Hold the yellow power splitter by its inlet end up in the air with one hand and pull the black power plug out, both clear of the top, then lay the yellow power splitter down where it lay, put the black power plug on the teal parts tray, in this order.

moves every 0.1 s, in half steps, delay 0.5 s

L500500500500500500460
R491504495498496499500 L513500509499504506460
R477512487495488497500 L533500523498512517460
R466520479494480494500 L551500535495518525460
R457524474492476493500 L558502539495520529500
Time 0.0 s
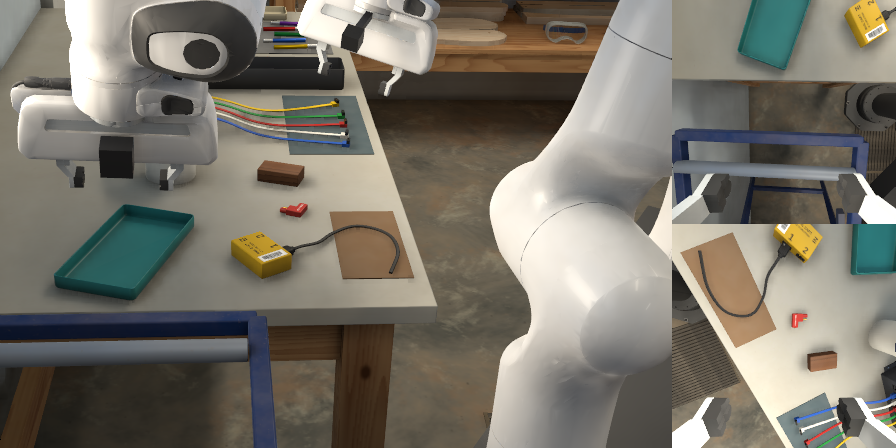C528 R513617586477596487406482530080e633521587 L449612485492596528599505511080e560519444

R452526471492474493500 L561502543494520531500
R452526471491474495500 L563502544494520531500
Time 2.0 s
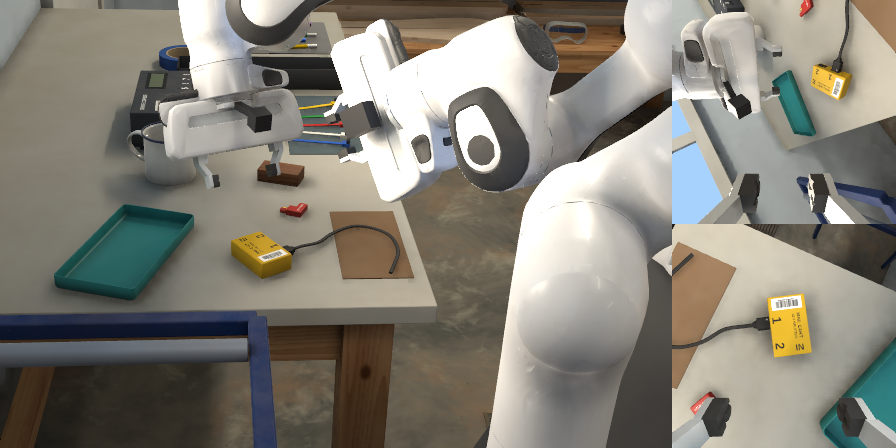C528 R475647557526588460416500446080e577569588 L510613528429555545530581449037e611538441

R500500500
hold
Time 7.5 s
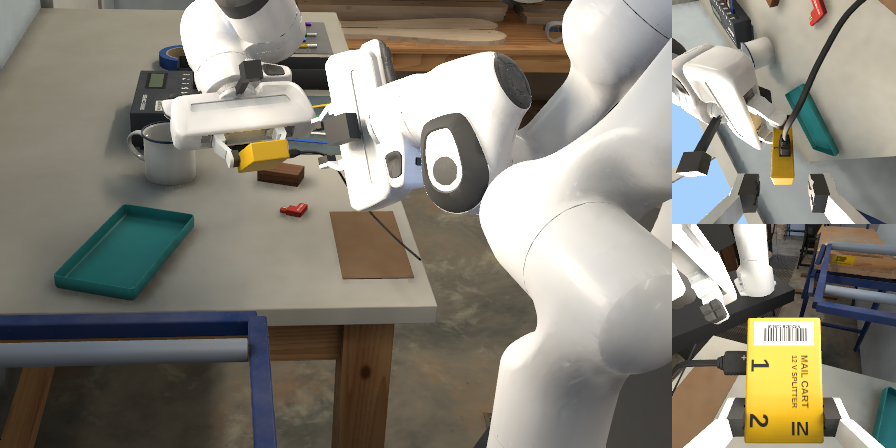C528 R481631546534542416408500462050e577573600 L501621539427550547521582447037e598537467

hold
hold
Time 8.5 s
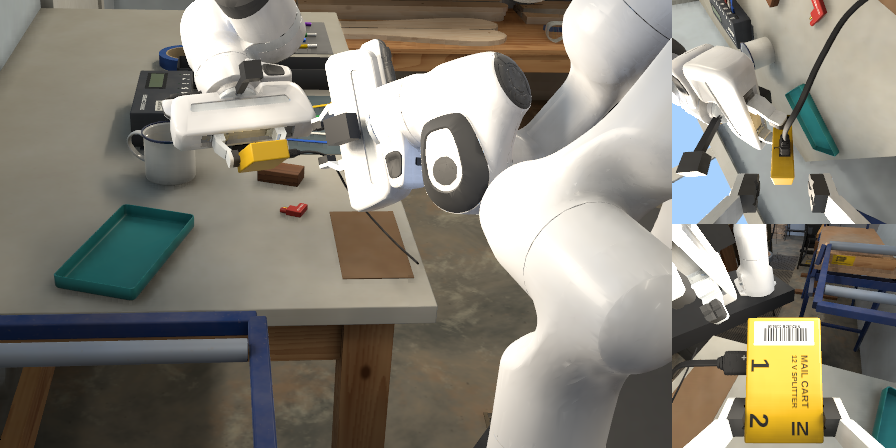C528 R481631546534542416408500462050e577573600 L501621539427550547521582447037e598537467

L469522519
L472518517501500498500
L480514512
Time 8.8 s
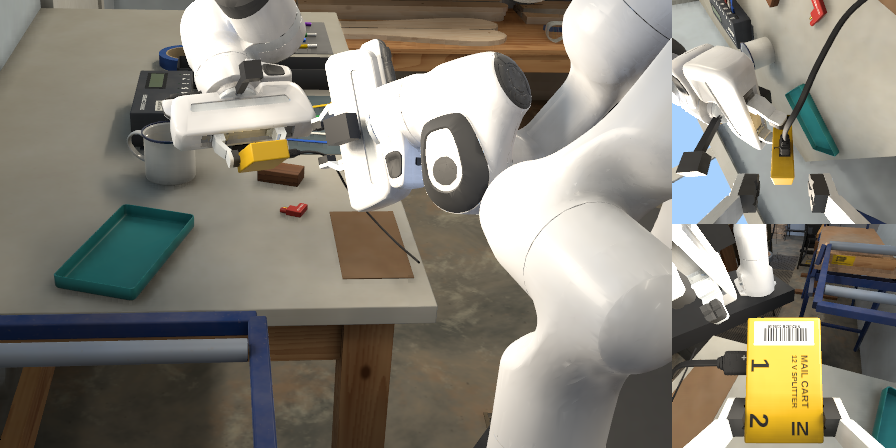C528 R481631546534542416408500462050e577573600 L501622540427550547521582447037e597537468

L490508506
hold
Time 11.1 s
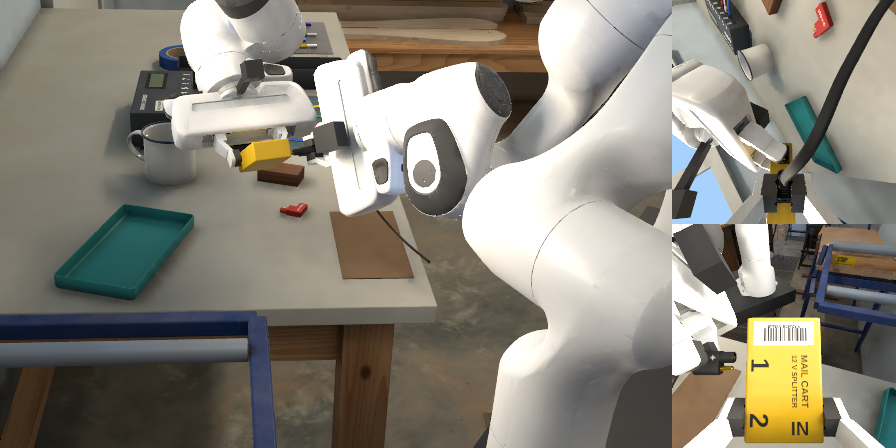C528 R481631547534542416407500462050e577573601 L501627548427550547522582447009e598543476

hold
hold
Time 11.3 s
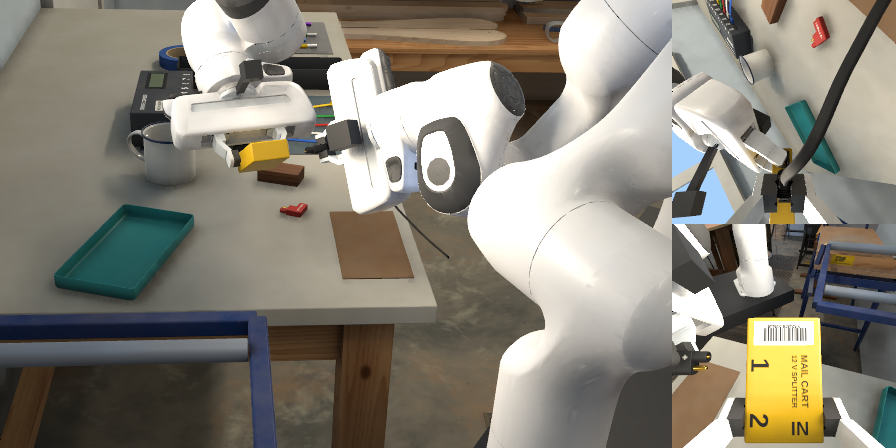C528 R481631546534542416407500462050e577573600 L503627549427550547522582447009e601544475

hold
hold
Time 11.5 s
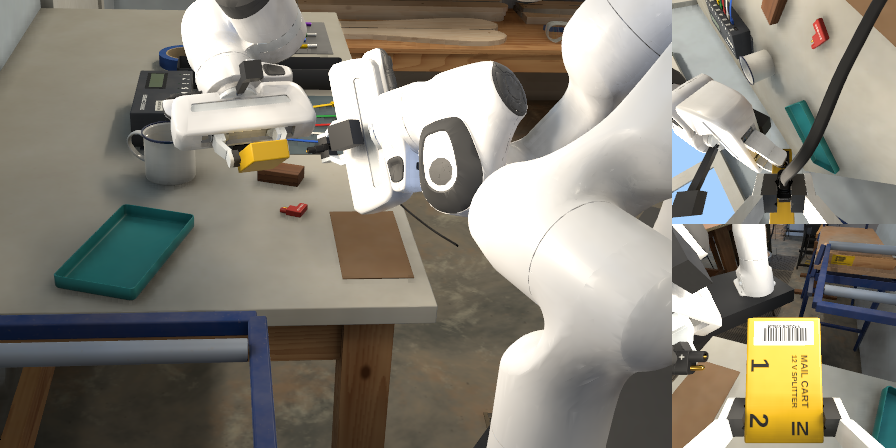C528 R481631546534542416407500462050e577573600 L503627549427550547522582447009e601544475

hold
hold
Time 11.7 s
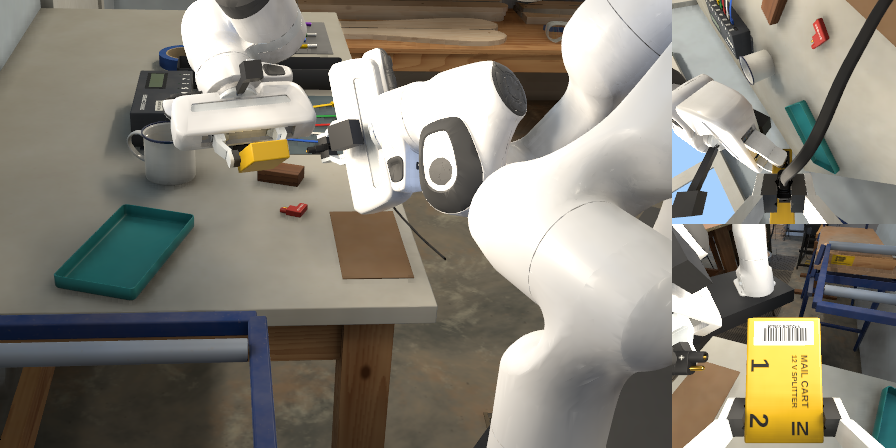C528 R481631546534542416407500462050e577573600 L503627549427550547522582447009e601544475

hold
hold
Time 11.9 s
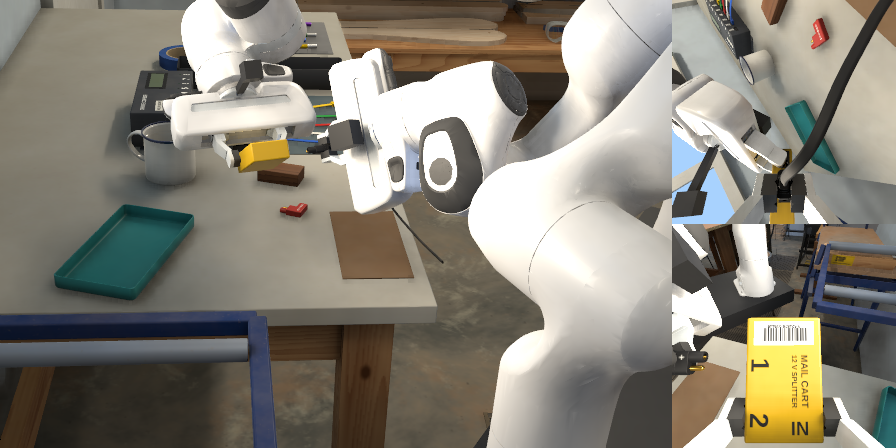C528 R481631546534542416407500462050e577573600 L503627549427550547522582447009e601544475

hold
hold
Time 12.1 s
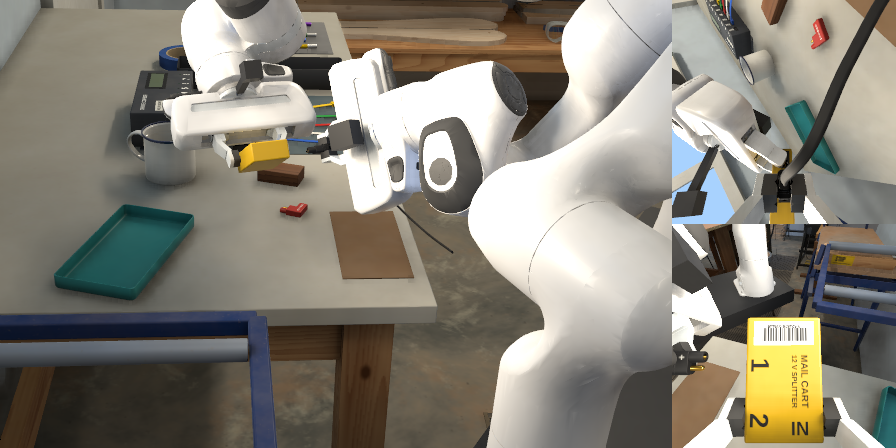C528 R481631546534542416407500462050e577573600 L503627549427550547522582447009e601544475

hold
hold
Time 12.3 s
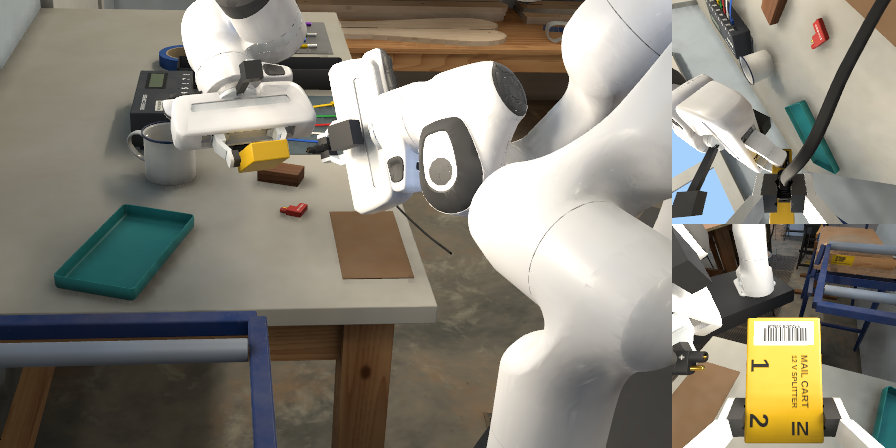C528 R481631546534542416407500462050e577573600 L503627549427550547522582447009e601544475

hold
hold
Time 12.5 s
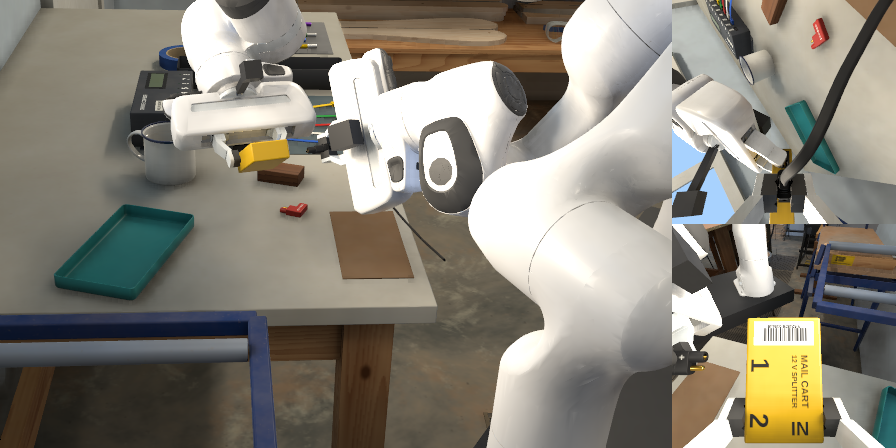C528 R481631546534542416407500462050e577573600 L503627549427550547522582447009e601544475

hold
hold
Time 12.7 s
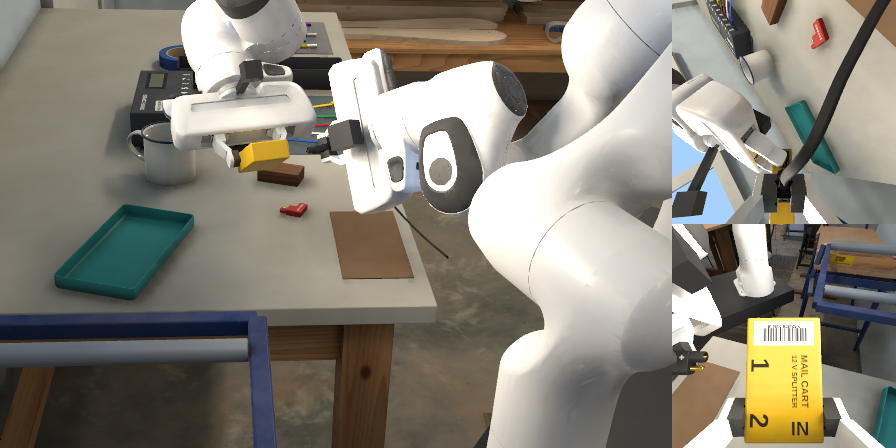C528 R481631546534542416407500462050e577573600 L503627549427550547522582447009e601544475

hold
R497522501511494506500 L500498475498494495500
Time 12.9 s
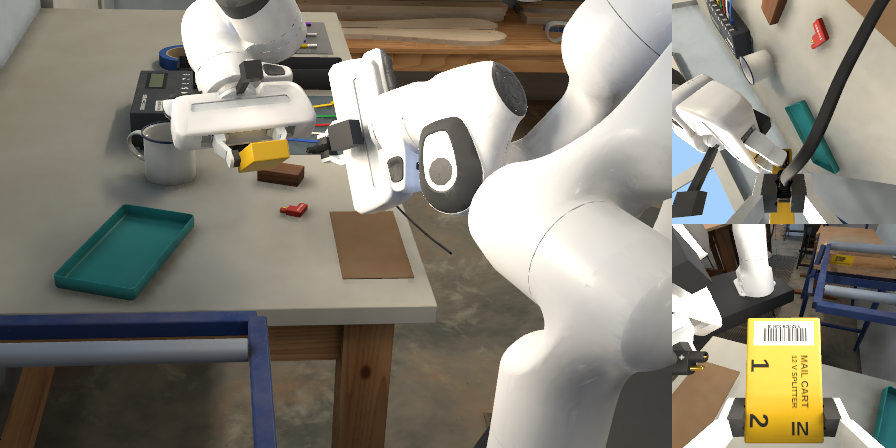C528 R481631546534542416407500462050e577573600 L503627549427550547522582447009e601544475

R496546500523488513500 L500496450496488486500
R496558495528486515500 L498496428495484479500
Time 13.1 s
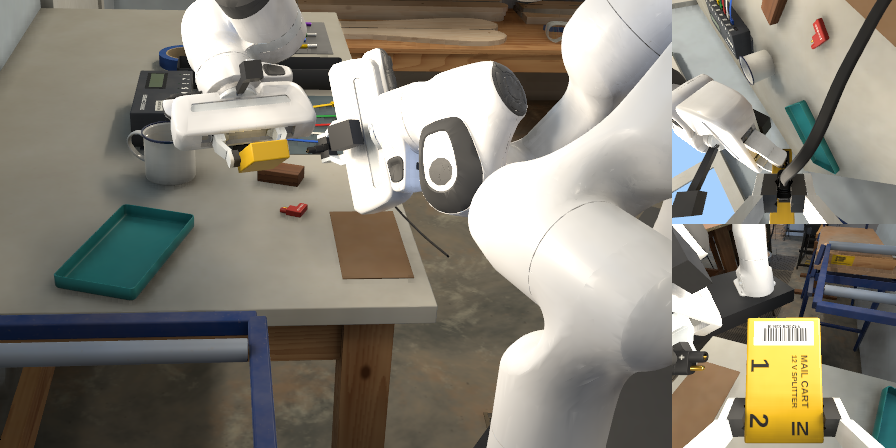C528 R481631546534542416407500462050e577573600 L503627549427550547522582447009e601544475

R496560500532486517500 L497496423495478477500
R497562501532486517500 L495496417495476477500
R498560499532486517500 L493494418493476476500
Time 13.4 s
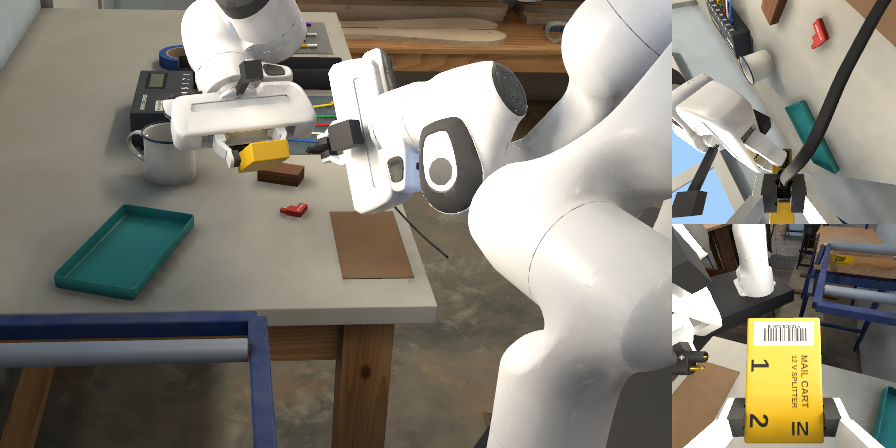C528 R481632546534543417408500462050e577573600 L503627549427550546523582447009e602543473

R496560500532486517500 L487496420494476474500
R497558501531486519500 L484496421494476474500
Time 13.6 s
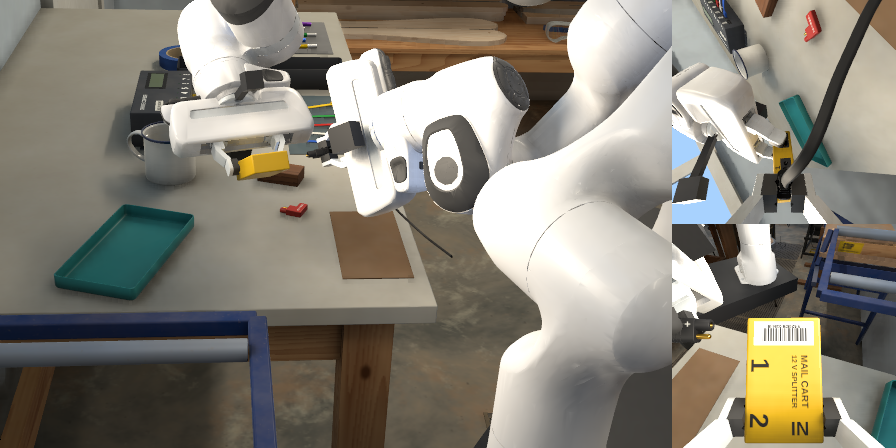C528 R481638546536553423410499457050e576575597 L503627542428555542530579447009e601539467

R499558502528486515500 L474496422494474474500
R499554502525490514500 L467494427494476474500
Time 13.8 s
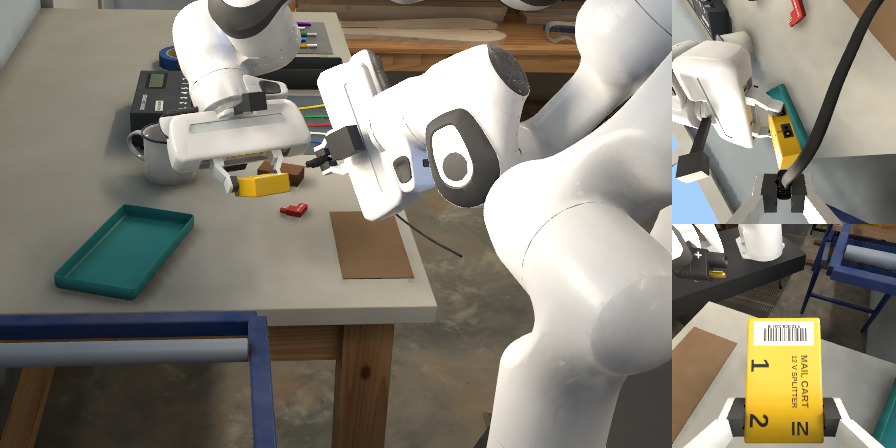C528 R480644547536564432412498452050e575576593 L502626533431563536542575449009e604537459

R498544499514494508500 L455498436494476474500
R501530498505498503522 L449500444494476474500
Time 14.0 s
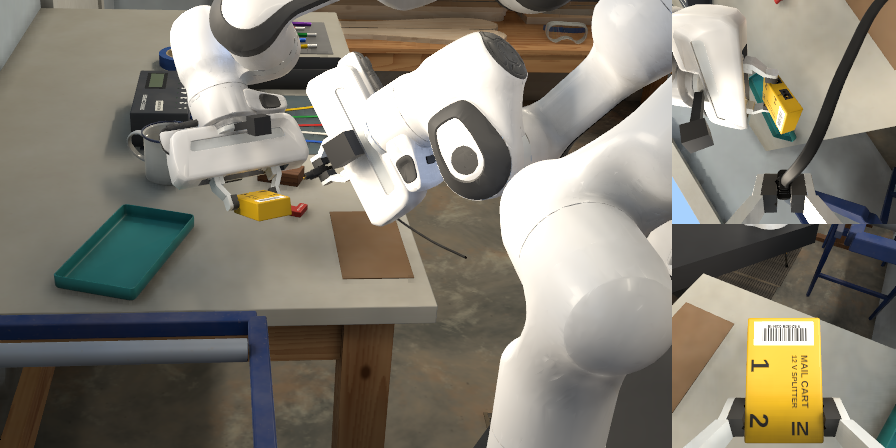C528 R480651547535573441415498447050e575576590 L501626524434570528553569451009e607537452

R499514502 L445502463495478477500
L449502476496484482500
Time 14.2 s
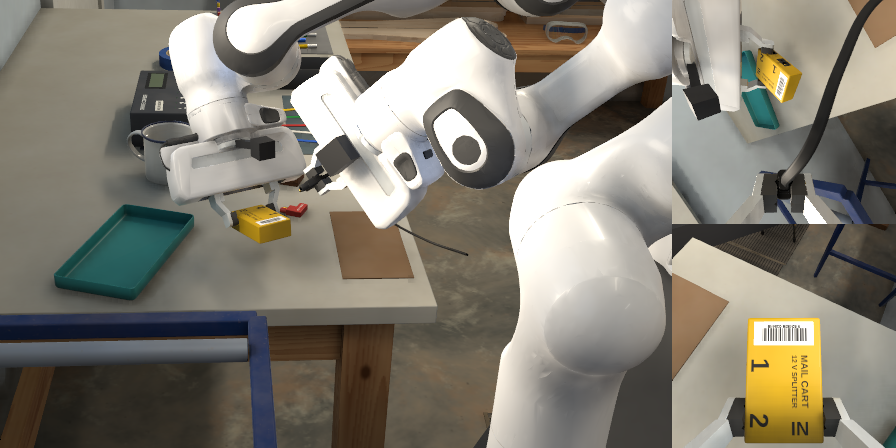C528 R480657547533581452418499443050e575575587 L499626516440577521564563455009e611538448

L469502490499490490500
L490500497
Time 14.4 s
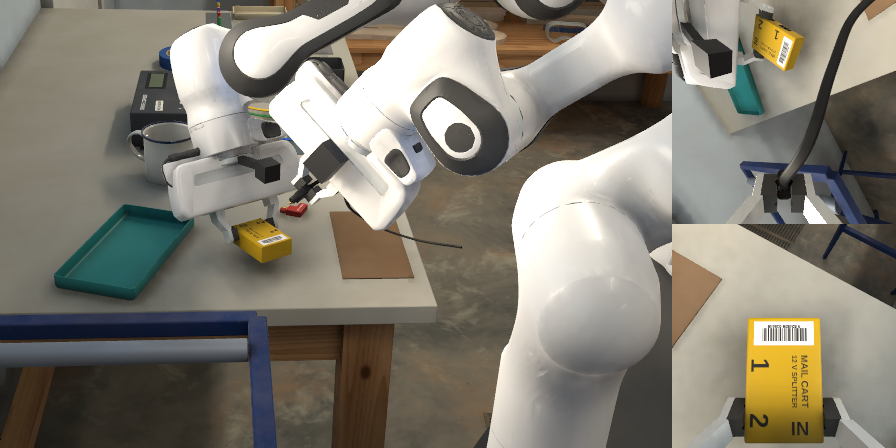C528 R480663547531586459420500440050e575576585 L495625508446583514573554460009e610538449

L500498500499500502500
R500500500
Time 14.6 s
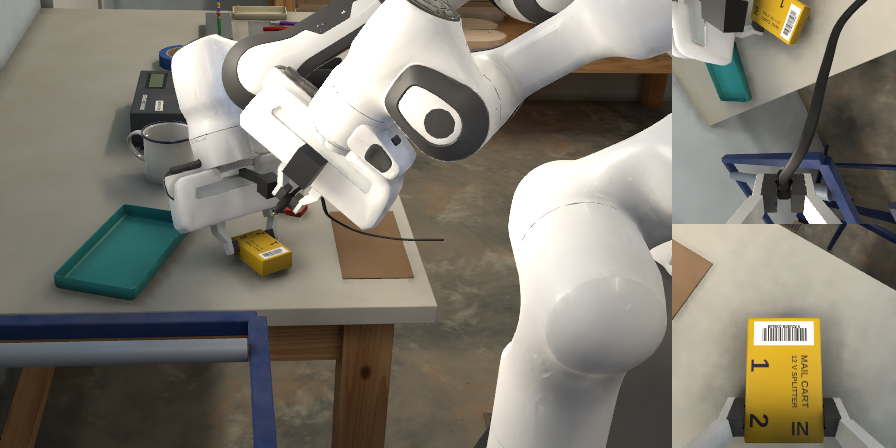C528 R480666547530587461420500440050e574577585 L489625502454588508582546465009e606537453

hold
hold
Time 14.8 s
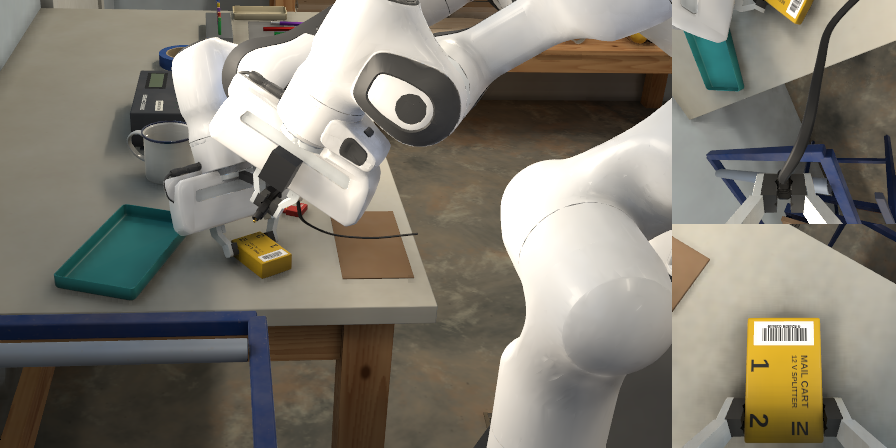C528 R479666547530587460420500439071e574577585 L484626500459591504586540469009e602535457

hold
hold
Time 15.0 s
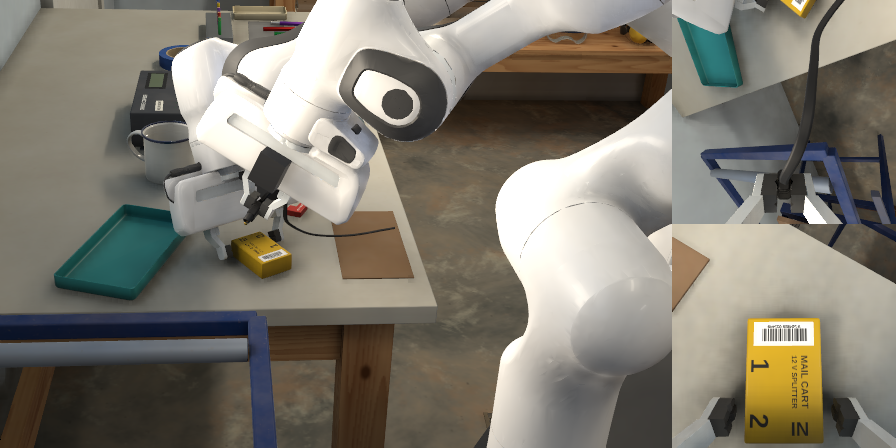C528 R480666547530587460420500440072e574577585 L484626500459591504587540470009e602535457

hold
hold
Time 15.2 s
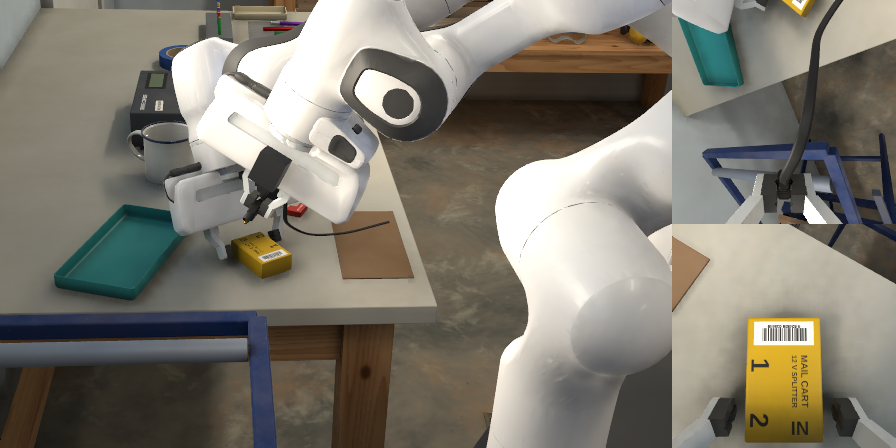C528 R480666547530587460420500440072e574577585 L484626500459591504587540470009e603535457

hold
hold
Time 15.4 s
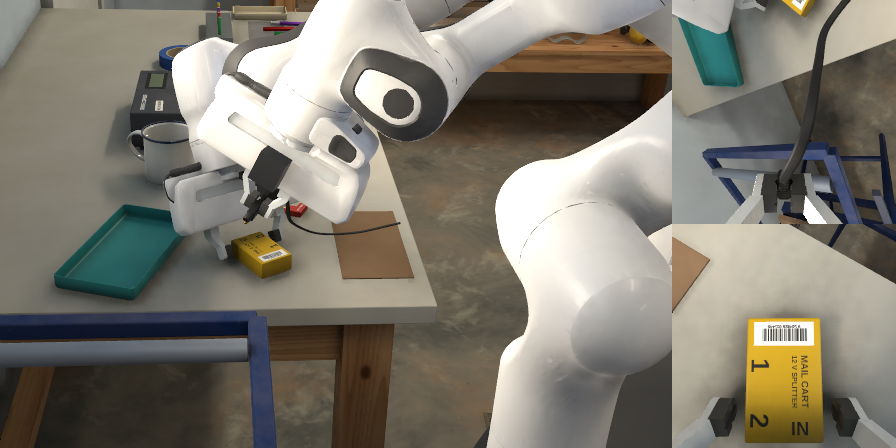C528 R480666547530587460420500440072e574577585 L484626500459591504587540470009e603535457

hold
hold
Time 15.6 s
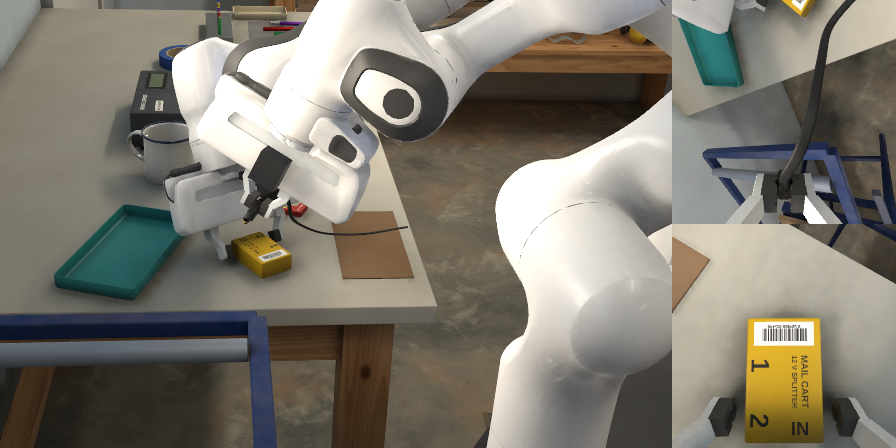C528 R480666547530587460420500440072e574577585 L484626500459591504587540470009e603535457

hold
R491476511 L485500515
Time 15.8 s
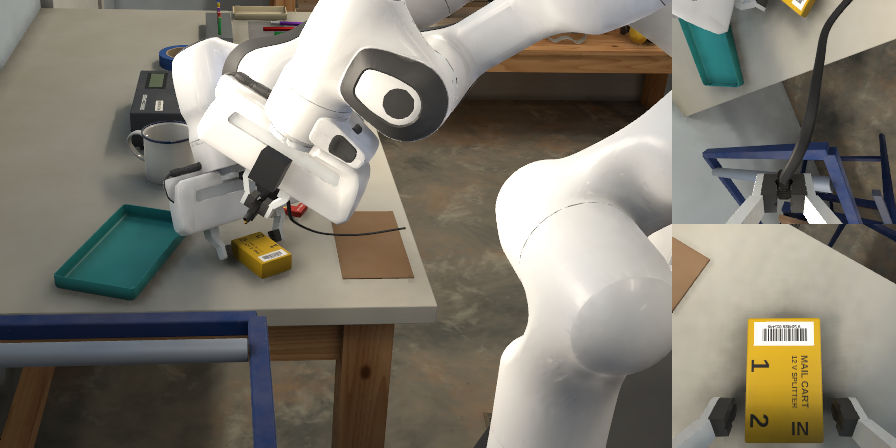C528 R480666547530587460420500440072e574577585 L484626500459591504587540470009e603535457

R486450525 L466500529501498498500
R486428542 L446502544500498496500
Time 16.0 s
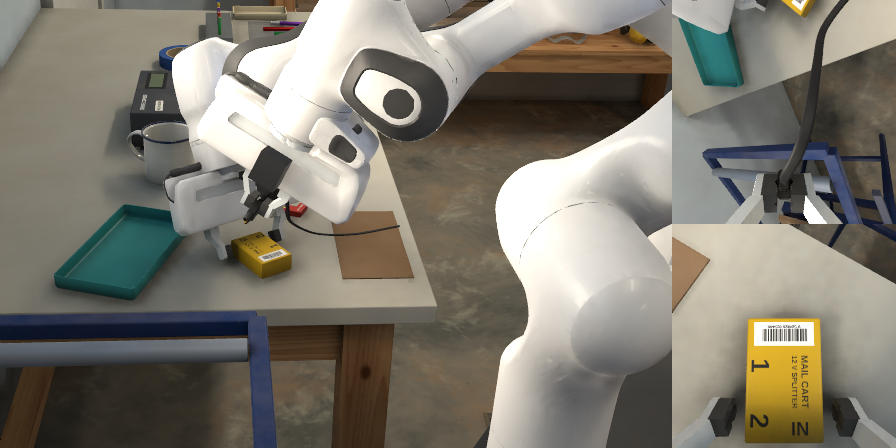C528 R480666547530587460420500440072e574577585 L484626500459591504587540470009e603535457

R502422554 L434504553500498496500
R528428561 L426506560499496497500
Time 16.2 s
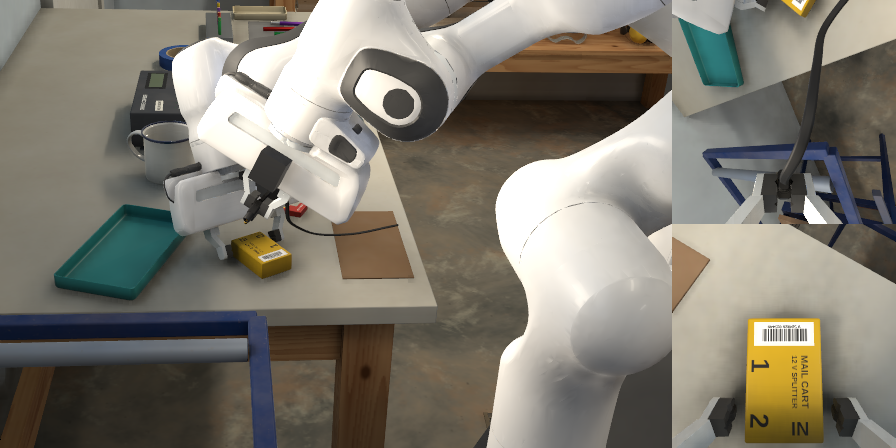C528 R480666547530587460420500440072e574577585 L484626500459591504587540470009e603535457

R556444565 L426506560501496498500
R573460563 L426510560501498498500e416504549
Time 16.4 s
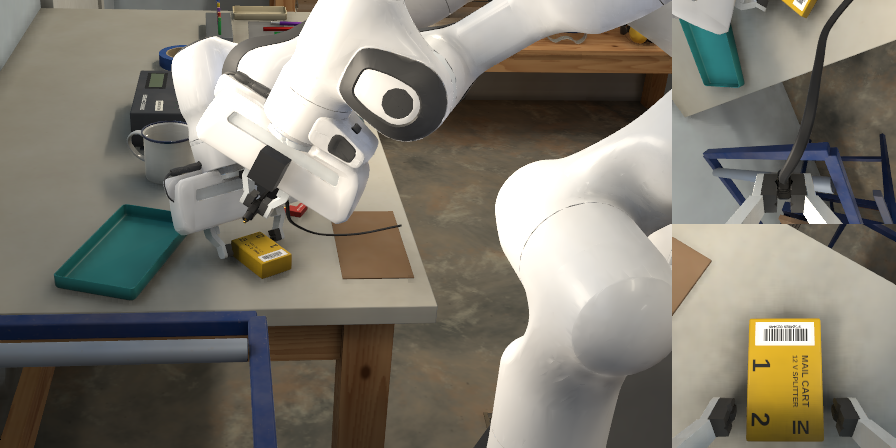C528 R479662548530587460420500439072e575576586 L481626502459591504587540470009e598534460

R576468565 L424514559502498496500e421514552
R582470563 L428518561
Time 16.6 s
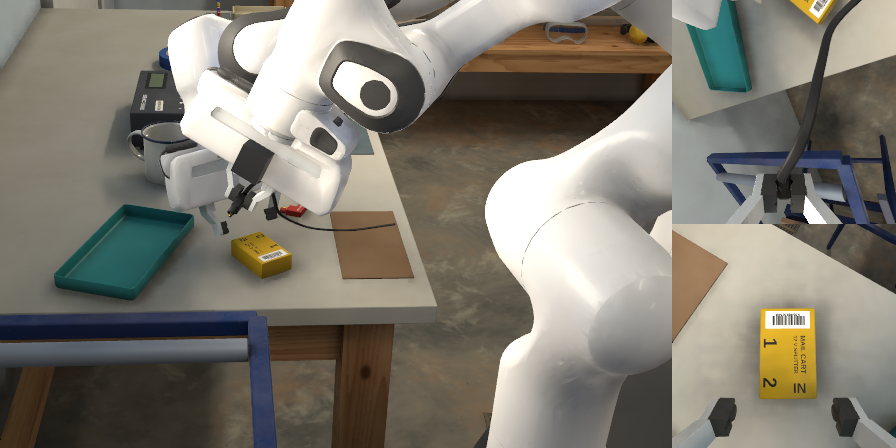C528 R478654553530587460420500440072e576571588 L475626507461592503588538471009e589531466

R584470562 L428524556503498499500
R584474562 L431534555502496496500
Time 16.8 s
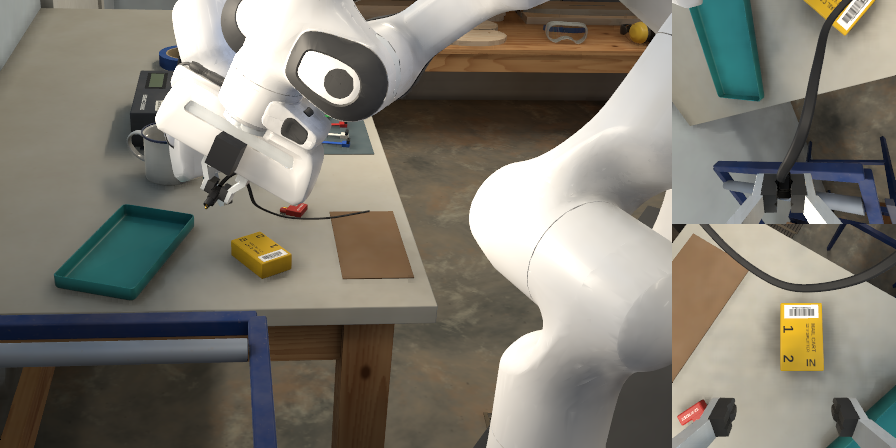C528 R482647560530587460420500440072e581561591 L467627514462593501589536472009e579531472

R580476562 L434546553
R570480552 L443560546501498498500
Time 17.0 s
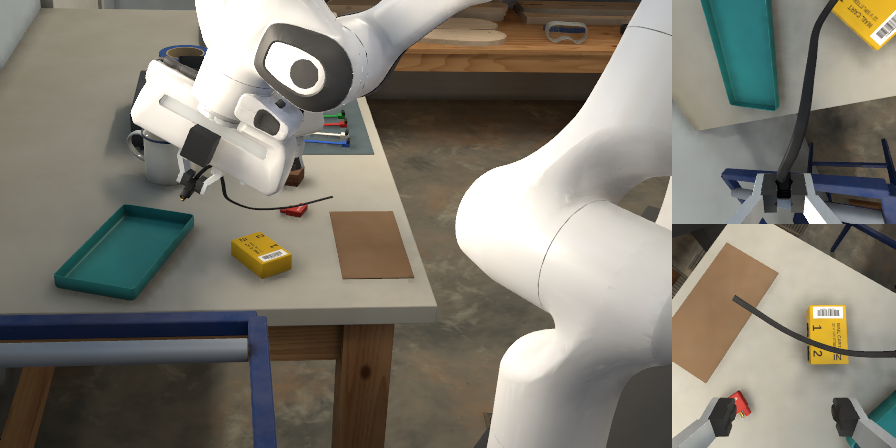C528 R490643567530587460420500440072e588551594 L459628520464593500590535473009e570533478

R555484537 L453572536502498496500
R530492521 L468584526
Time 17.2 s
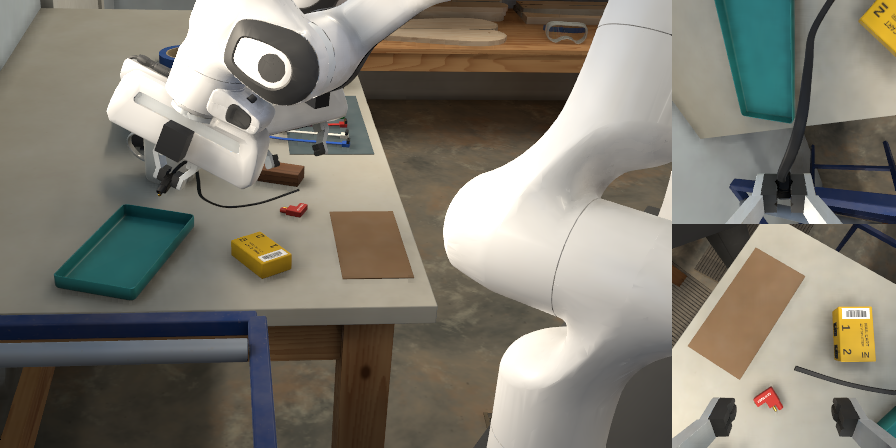C528 R499640574530587460420500440072e595543596 L451631527465594500590534473009e563537484

R510496508 L479590513
L491578509502500501500e472540521
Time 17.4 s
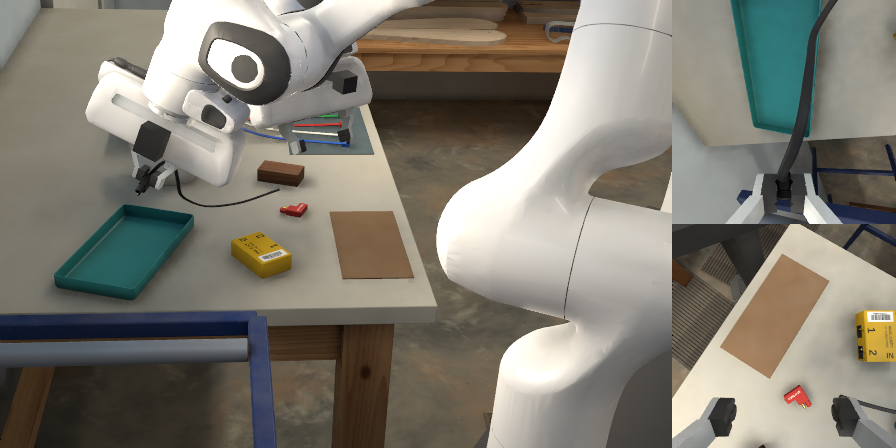C528 R508637581530587460420500440072e602537597 L443635533467594499591532475009e556543491

L496560503e479528513
L500538500
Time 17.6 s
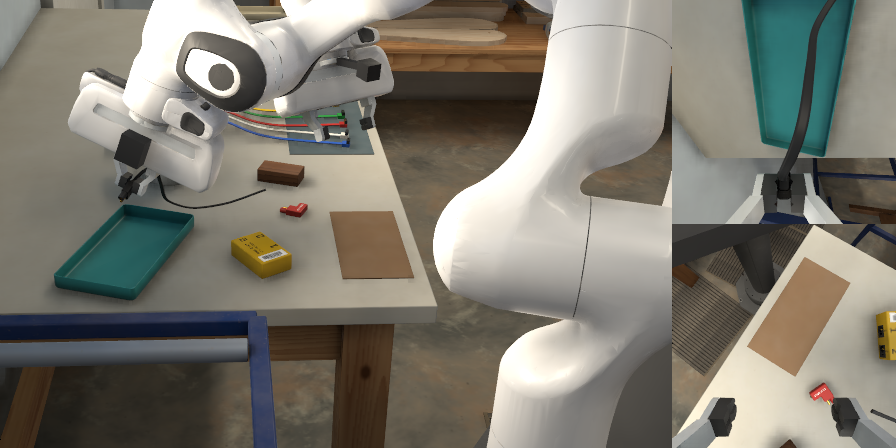C528 R515635586530587460420500440072e607533597 L437642538467595498592531476009e551549496

L501526498500500500527
L500512500
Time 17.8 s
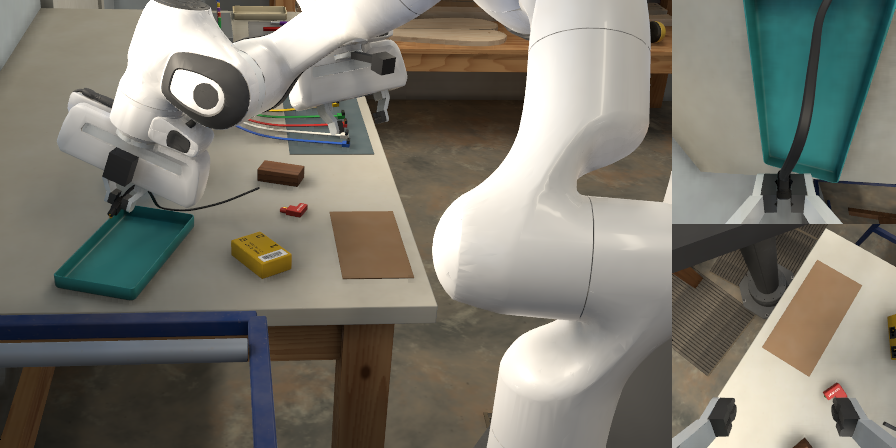C528 R518634588530587460420500440072e608533597 L434651540469595499592530476009e547555500

hold
hold
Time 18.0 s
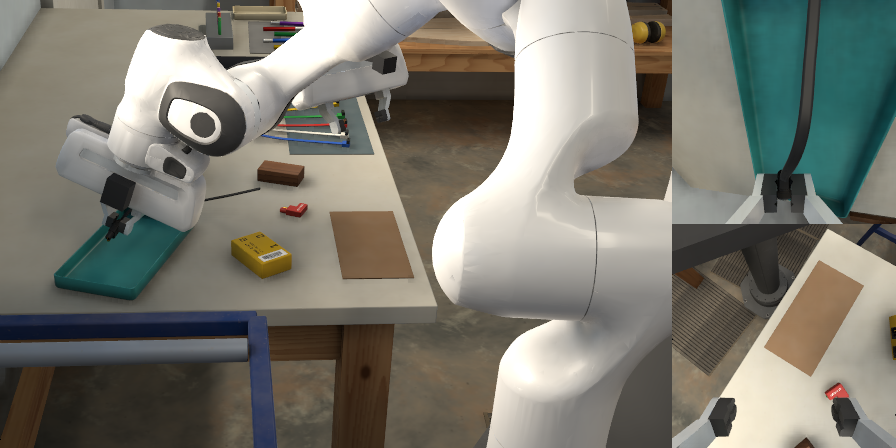C528 R518634588530587460420500440072e608533597 L433659541468595499592531477009e544559502

hold
hold
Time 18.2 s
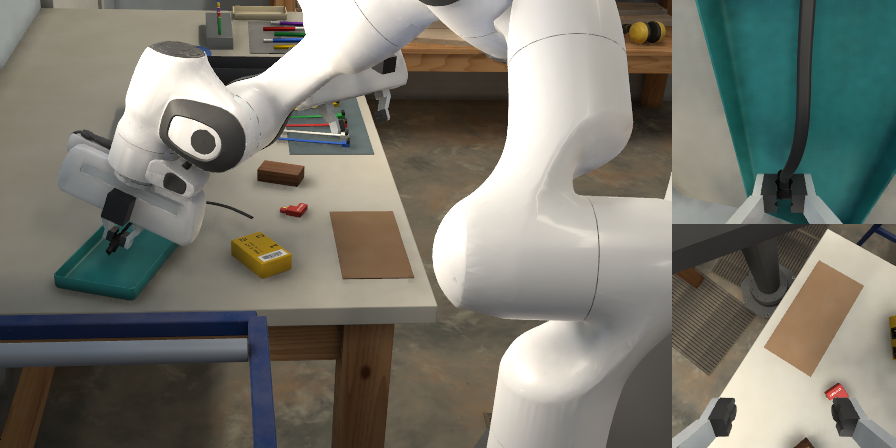C528 R517634588530587460420500440072e607533597 L433662541468595499592531477009e543560502

hold
hold
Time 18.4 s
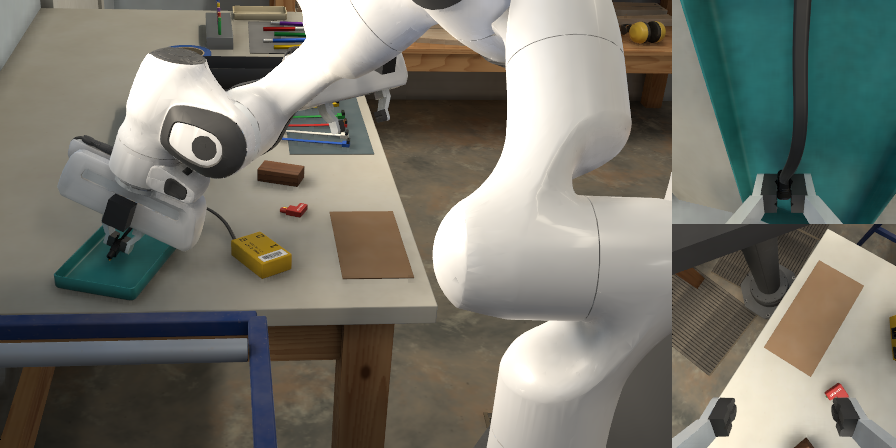C528 R517634588530587460420500440072e607533597 L433663541468595499592531477009e543560503

hold
L507482499
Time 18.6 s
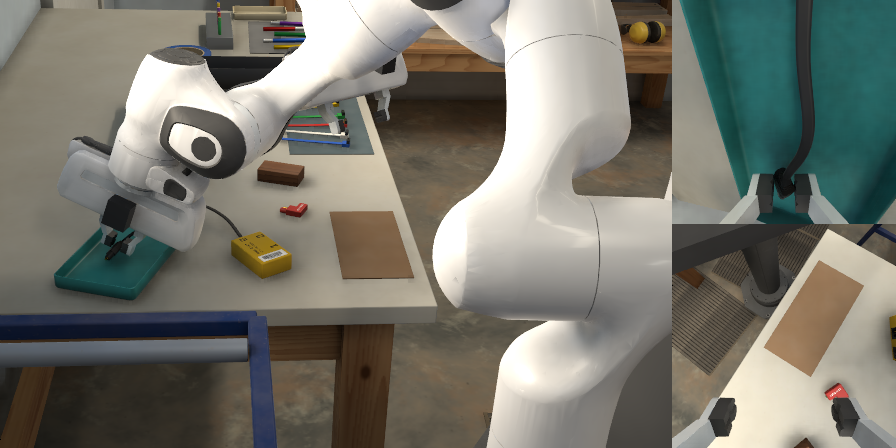C528 R517634588530587460420500440072e607533597 L433663541468595499592531477036e543560503

L513462501
L520440502
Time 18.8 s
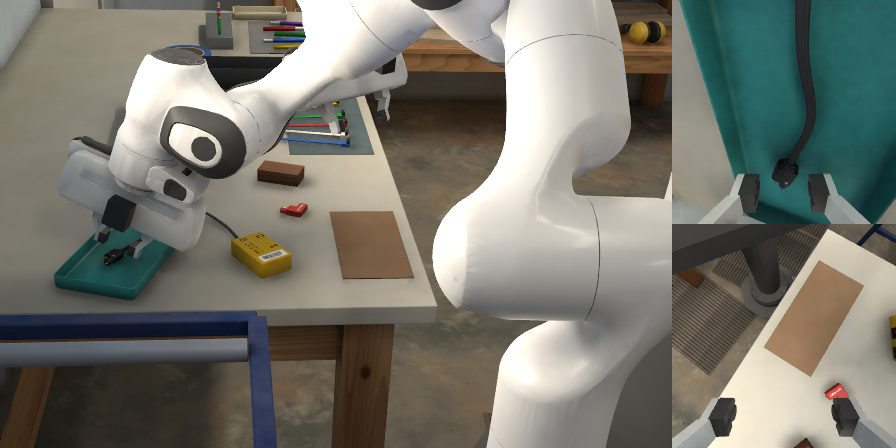C528 R517634588530587460420500440072e607533597 L433663541468595499592531477036e543560503

L525432500500500500500
L525424500e534454471
